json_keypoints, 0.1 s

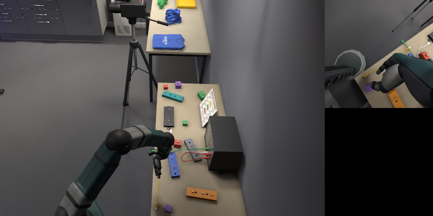R 99 -443 227, -57 42 -71, 71 -19 -68, 15, tips 15 26 124, 15 68 125, 7 43 74. Base. Camera -407 -60 1423, 54 -43 -73, -61 -79 2
{"arm": {"points": [167.1, -493.8, 312.0, 86.7, -440.0, 239.0, 111.1, -446.7, 215.4], "thumb": [15.2, 25.8, 124.0], "index": [15.2, 67.7, 125.1], "middle": [6.6, 43.1, 74.1]}, "base": [0.0, 0.0, 0.000]}

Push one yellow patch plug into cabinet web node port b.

{"arm": {"points": [174.7, -487.4, 291.7, 86.3, -442.4, 222.0, 112.1, -440.4, 199.1], "thumb": [15.2, 25.1, 124.3], "index": [14.4, 67.8, 125.5], "middle": [6.6, 43.2, 74.3]}}
